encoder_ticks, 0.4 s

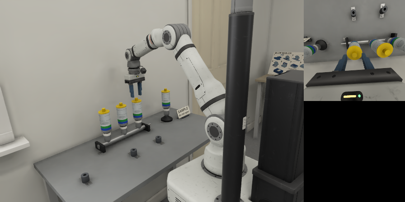R joints 1 34 76 0 70 -9, 674 -8 244, -1 0 -100, -15 99 0, 46. Torso joints 476. Base. Camera -382 613 585, 78 -54 -30, -58 -81 -6
2057,2432,2913,2049,2850,1943,46,476,0,0,2048

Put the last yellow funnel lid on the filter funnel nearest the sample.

2068,2319,3004,2049,2872,1933,104,476,0,0,2048
